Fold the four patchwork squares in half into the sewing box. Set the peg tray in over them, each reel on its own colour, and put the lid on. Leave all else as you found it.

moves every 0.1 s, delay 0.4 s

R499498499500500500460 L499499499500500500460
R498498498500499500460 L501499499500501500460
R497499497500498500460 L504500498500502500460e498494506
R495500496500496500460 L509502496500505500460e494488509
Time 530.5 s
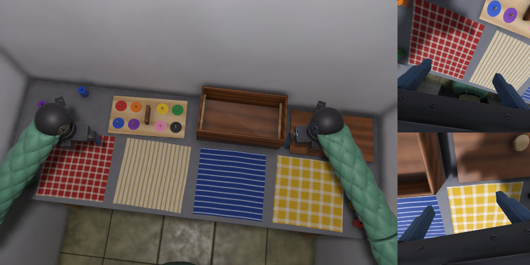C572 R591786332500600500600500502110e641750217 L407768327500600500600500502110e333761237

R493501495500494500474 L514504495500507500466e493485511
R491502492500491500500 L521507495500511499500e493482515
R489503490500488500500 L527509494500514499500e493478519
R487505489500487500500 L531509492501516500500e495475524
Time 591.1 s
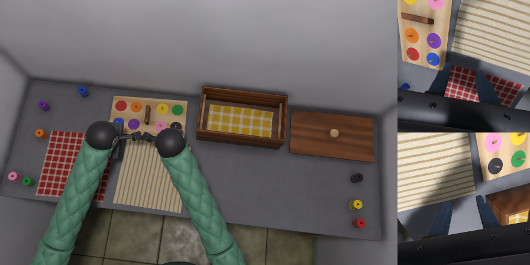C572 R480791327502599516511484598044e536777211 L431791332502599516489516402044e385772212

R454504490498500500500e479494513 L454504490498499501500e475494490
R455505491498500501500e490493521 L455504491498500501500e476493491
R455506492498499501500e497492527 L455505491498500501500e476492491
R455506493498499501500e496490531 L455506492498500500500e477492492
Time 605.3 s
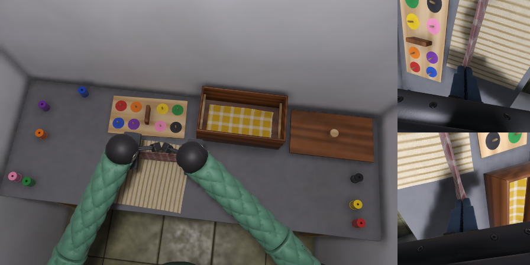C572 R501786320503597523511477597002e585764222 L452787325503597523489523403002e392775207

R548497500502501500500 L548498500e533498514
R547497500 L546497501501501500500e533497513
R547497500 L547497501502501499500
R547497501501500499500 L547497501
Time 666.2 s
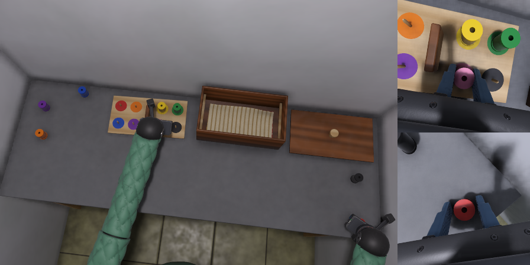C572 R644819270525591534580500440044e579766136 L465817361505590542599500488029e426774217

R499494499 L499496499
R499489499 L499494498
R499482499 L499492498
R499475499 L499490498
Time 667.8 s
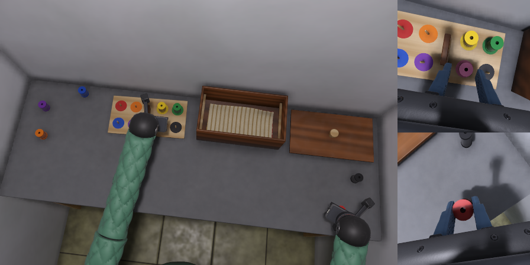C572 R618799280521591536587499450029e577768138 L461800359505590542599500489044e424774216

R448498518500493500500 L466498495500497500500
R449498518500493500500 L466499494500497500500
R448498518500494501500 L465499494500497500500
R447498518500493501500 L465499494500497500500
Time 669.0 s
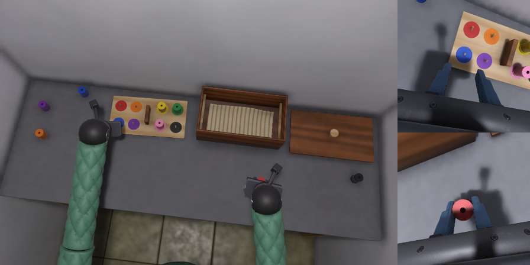C572 R552799304510591541598500478029e558777157 L421798352500591542600500501044e407777207

R448498518500493500500 L466499494500497500500
R448499518500493501500 L466499494500497500500
R450498518500493501500 L468498494500497500500
R450498518500493501500 L467498494500497501500
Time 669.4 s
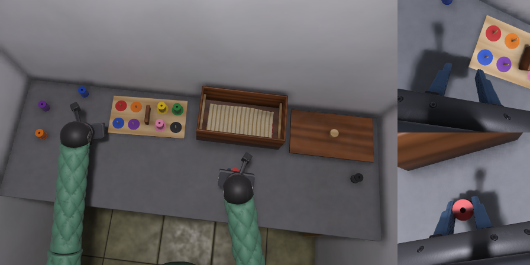C572 R530799311506591542599500487029e550779167 L407798350498591542600500506044e400777204

R450498519501493500500 L467498494500497501500
R452498521501493500500 L467498494500497500500
R453498523500493500500 L467498494500497500500
R454498524500494501500 L468498494500497500500
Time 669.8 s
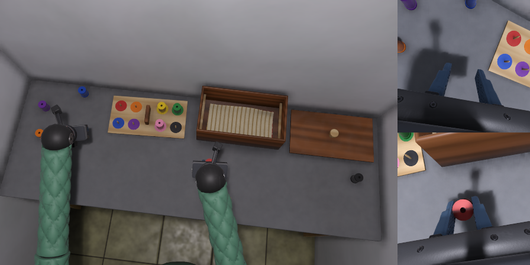C572 R508798319501591542600500497029e541780177 L393798347496591542599500511044e394776202

R456498526500495501500 L469498494500497500500
R458498528500495500500 L468498494500497500500
R460498529500496500500 L469499494500497500500
R460498530501496501500 L470500495500497501500
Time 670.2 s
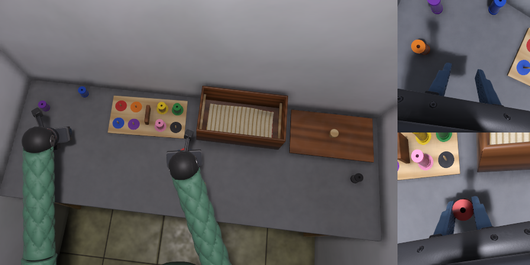C572 R487798329497591542600500507029e531780189 L378798345494591541599500515044e388776199

R461498532501496501500e490488545 L474502497500497501500
R462499533500496500500e500485553 L478505499
R465499535500497500500e496483553 L483509501500498500500
R464499535500496501500e496480554 L487512503
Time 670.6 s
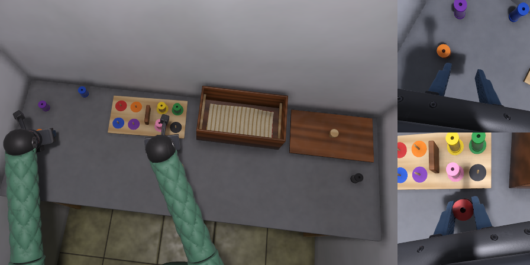C572 R468798341495591541599500513029e521777203 L364798343492591541598500519044e382775198

R465498534500496501500e492479551 L491514505
R465498535500497501500e482476547 L493515506
R464498533500497501500 L496516506
R465497533501496500500 L497516506
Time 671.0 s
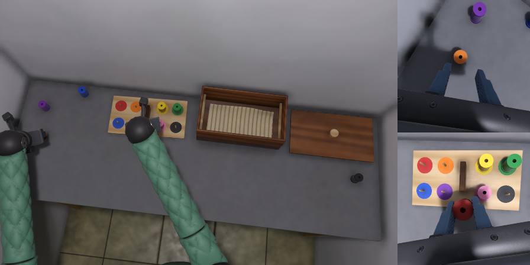C572 R452799356493591541598500518029e518772222 L355802343491591540597500522044e378774197

R467498531501496500500 L499516507
R472503527500497501500e478472536 L500514507
R479509520500498501500e489475533 L500513506
R488515512e496480526 L500510505
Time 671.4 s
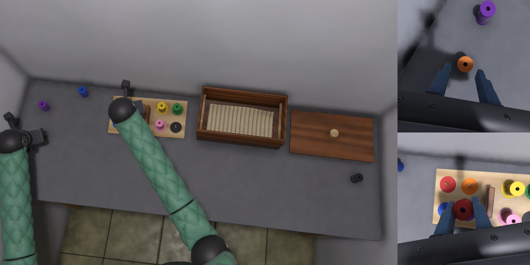C572 R436799371490591540597500523029e512763240 L352810346491591540597500523044e378773199

R496519505e497487516 L500508503
R500518500 L501505501
R501513498 L501503500
R501506498 L500500501
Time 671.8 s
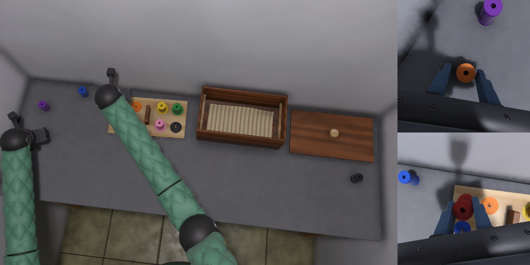C572 R425802382489591540596500527029e504753254 L351817350491591540597500523044e379773202

hold
hold
hold
hold
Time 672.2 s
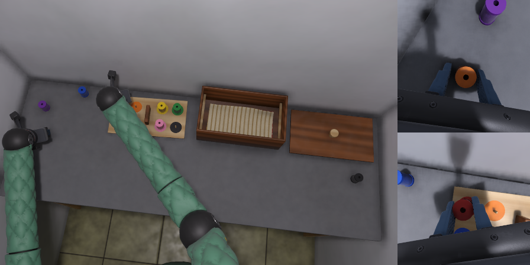C572 R424809382488591540596500527029e504751256 L351819351491591540597500523044e379773203

L502498499
R503498499 L503498498
hold
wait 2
R501498498
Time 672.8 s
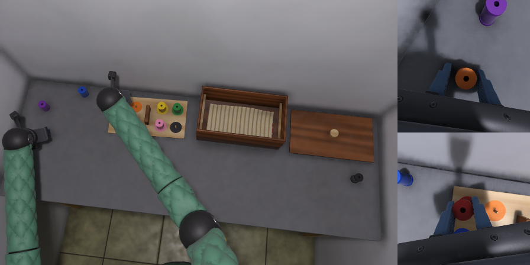C572 R424810382488591540596500527029e504751256 L351819351491591541597500523044e379773203

R501499497
R501501496
R501503497
R501504499
R501504499
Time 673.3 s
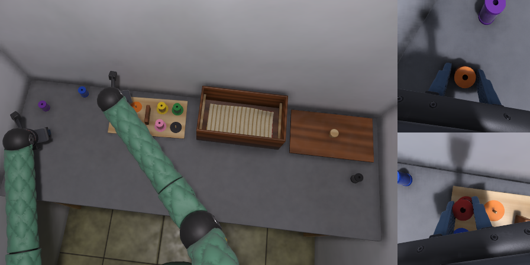C572 R424810382488591540596500527029e504752256 L352819351491591540597500523044e379773203

R501503499
R501504499
R501504499
R501504499
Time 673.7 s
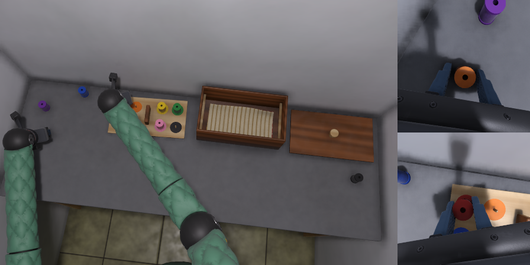C572 R425812382488591540596500527029e504752256 L352819351491591541597500523044e379773203

R501503499
R501503499
R501503499
R501503498
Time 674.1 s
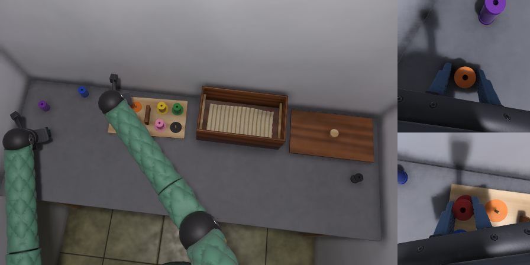C572 R424814382488591540596500527029e504752256 L352819351491591541597500523044e379773203

R501503498
R501503499
R501500499
hold
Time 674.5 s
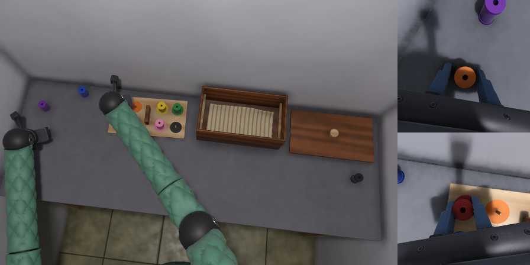C572 R424816382488591540596500527029e503752256 L352819351491591541597500523044e379773203

hold
R501499499500500500515 L501498500500500500482
hold
hold
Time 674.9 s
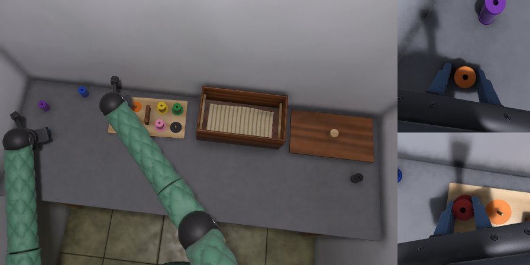C572 R424818382488591541596500527029e503752256 L352819351491591541597500523044e379773203

hold
hold
R501495499 L501497498
R502492498 L501496498
R502486497 L501494499
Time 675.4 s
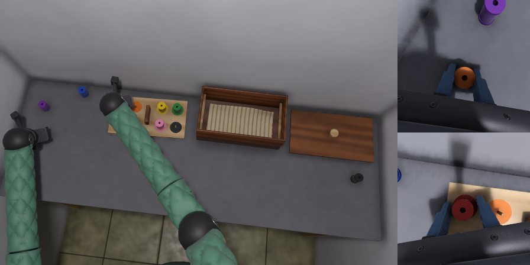C572 R424818382489591540596500527044e503752256 L352819351491591540597500523029e379773203

R502481496 L501493500
R502473496 L501492499
R503468494 L501490499
R507467490 L501488499
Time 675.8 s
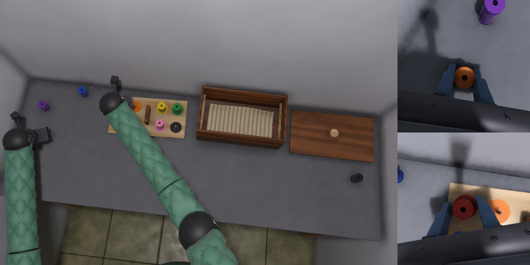C572 R425816381488591540596500527044e503752255 L352819351491591540597500523029e379773203

R513470485500501500500 L501486499
R523478478500502500500 L501483499
R530487472500503500500 L501481499
R536494467500503500500 L502480499
